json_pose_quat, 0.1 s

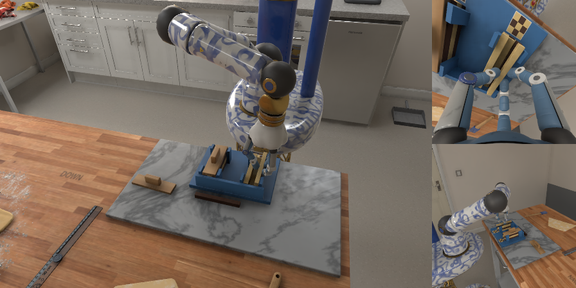R 416 66 73, -1 -6 -100, 2 100 -6, 14, tips 0 -16 146, 13 8 146, -13 8 146. Base. Camera 1013 133 625, -74 -24 -63, -29 96 -3
{"arm": {"position": [0.416, 0.066, 0.073], "rotation": [0.005, -0.008, -1.000, 0.028], "gripper": 0.014, "thumb": [0.000, -0.016, 0.146], "index": [0.013, 0.008, 0.146], "middle": [-0.013, 0.008, 0.146]}, "base": [0.000, 0.000, 0.000]}

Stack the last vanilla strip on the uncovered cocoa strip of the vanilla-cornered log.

{"arm": {"position": [0.417, 0.066, 0.070], "rotation": [0.005, -0.009, -1.000, 0.027], "gripper": 0.012, "thumb": [0.000, -0.015, 0.146], "index": [0.013, 0.007, 0.146], "middle": [-0.013, 0.007, 0.146]}}
